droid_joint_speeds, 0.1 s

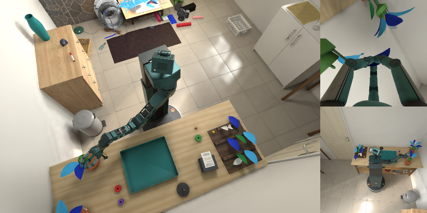R joints 75 53 73 -3 -71 -24, 305 -724 283, 48 -88 2, 32 19 93, 1, tips 0 -7 151, 7 4 152, -11 6 152. Torso joints 556. Base. Camera 614 -299 1478, -37 17 -92, 43 90 -1

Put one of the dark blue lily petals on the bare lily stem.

[0.00, -0.05, 0.05, 0.00, 0.00, 0.00, 1.00, 0.000, 0.000, 0.000, 0.000, 0.000, 0.000, 0.000, 0.000, 0.000, 0.000, 0.000, 0.000, 0.00]
